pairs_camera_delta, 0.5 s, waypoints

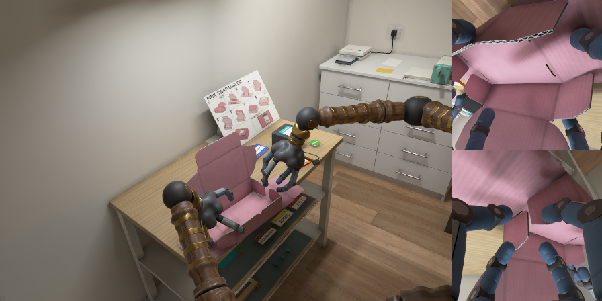R 183 120 1262, -37 82 44, -73 4 -68, 56, tips 0 -38 179, 38 0 179, 0 38 179, -38 0 179. L -20 243 1140, 41 41 81, -43 87 -23, 145, tips 0 80 179, 90 1 179, 0 -85 179, -89 0 179. Base. Camera 1683, -10 -84 -54

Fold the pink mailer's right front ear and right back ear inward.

R: position x=+56 y=-22 z=-7 rotation rx=+5.0 ry=+15.6 rz=+8.8 grip=+16 thumb thumb_x=+0 thumb_y=-8 thumb_z=+0 index index_x=+7 index_y=+0 index_z=-1 middle middle_x=+0 middle_y=+8 middle_z=+0 ring ring_x=-8 ring_y=+0 ring_z=-1 | L: position x=-1 y=+2 z=+2 rotation rx=+0.2 ry=+0.6 rz=+0.2 grip=+6 thumb thumb_x=+0 thumb_y=+7 thumb_z=+0 index index_x=-2 index_y=-1 index_z=+0 middle middle_x=+0 middle_y=+0 middle_z=+0 ring ring_x=+1 ring_y=+0 ring_z=+0 | base forward=+0 left=+0 turn_left=+0.0
